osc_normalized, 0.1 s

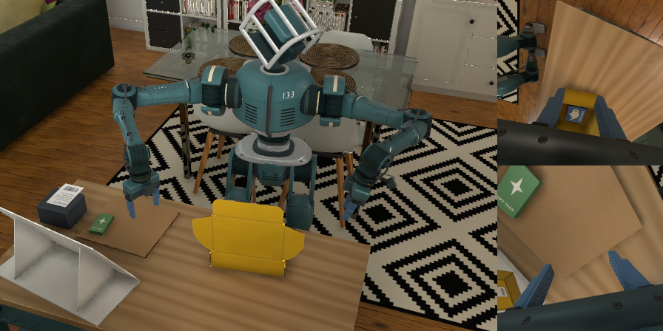R 480 -356 116, 1 0 -100, -81 58 -1, 83. L 491 285 210, 0 -27 -96, 100 -2 0, 45. Base. Camera 1765 191 1252, -81 -13 -58, -17 99 1

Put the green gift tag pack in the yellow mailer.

[-0.002, -0.118, -0.007, -0.001, 0.002, -0.205, -0.52, 0.000, 0.000, 0.000, 0.000, 0.000, 0.000, 0.17, 0.000, 0.000, 0.000]
